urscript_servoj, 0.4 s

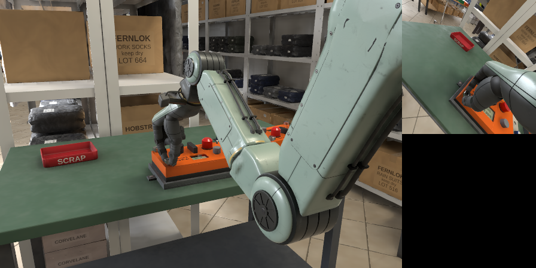R joints -5 17 109 8 -90 -11, 645 96 79, 0 0 -100, 95 31 0, 4, tips 20 41 149, 21 75 150, 8 52 80, -14 50 71. Torso joints 661. Base. Camera -110 280 367, 90 -32 -28, -34 -94 0
servoj([-0.0882, 0.3033, 1.8970, 0.1344, -1.5688, -0.1854])
rq_move(246)
set_thumb([0.020, 0.041, 0.149])
set_index([0.021, 0.075, 0.150])
set_middle([0.008, 0.052, 0.080])
set_ring([-0.014, 0.050, 0.071])
set_torso([0.661])
set_base([0.000, 0.000, 0.0000])

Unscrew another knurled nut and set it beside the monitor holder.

servoj([-0.0950, 0.3226, 1.9099, 0.1303, -1.6005, -0.1758])
rq_move(255)
set_thumb([0.021, 0.053, 0.145])
set_index([0.022, 0.062, 0.147])
set_middle([0.008, 0.053, 0.077])
set_ring([-0.014, 0.051, 0.068])
